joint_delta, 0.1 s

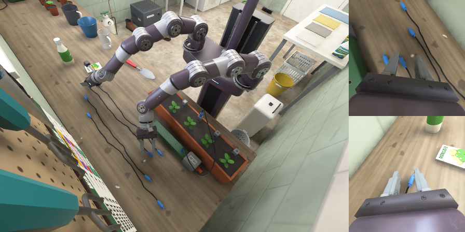R joints 20 75 22 38 -92 34 -59, 638 -532 932, 37 -73 -57, -89 -45 0, 39. L joints -26 78 8 46 -58 55 -63, 643 78 932, 42 57 -71, 80 -60 0, 43. Torso joints 816. Base. Camera 800 309 1700, -44 -32 -84, -70 70 10

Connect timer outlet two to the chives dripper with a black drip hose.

R486500520498486511529500 L502538459525479487522503 T499 B500500500
